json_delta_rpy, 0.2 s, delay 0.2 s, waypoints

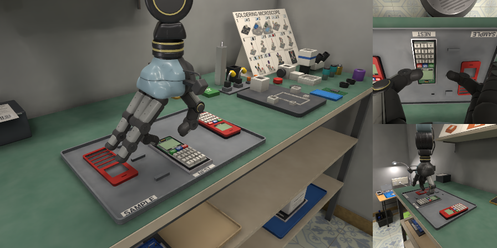R 440 -336 60, 1 2 -100, 41 91 2, 53, tips 0 -39 161, 30 125 157, 0 37 163, -30 119 162. Camera 170 102 345, 41 -80 -44, -89 -46 0

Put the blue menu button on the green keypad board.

{"arm": {"position": {"x": -2.2, "y": -2.5, "z": -24.0}, "rotation": {"roll": -0.3, "pitch": 0.4, "yaw": 3.0}, "grip": 0.34, "thumb": {"thumb_x": 0.0, "thumb_y": -0.2, "thumb_z": -0.1}, "index": {"index_x": 0.0, "index_y": -0.1, "index_z": 0.1}, "middle": {"middle_x": 0.0, "middle_y": 0.0, "middle_z": 0.1}, "ring": {"ring_x": 0.0, "ring_y": 5.5, "ring_z": -5.6}}}
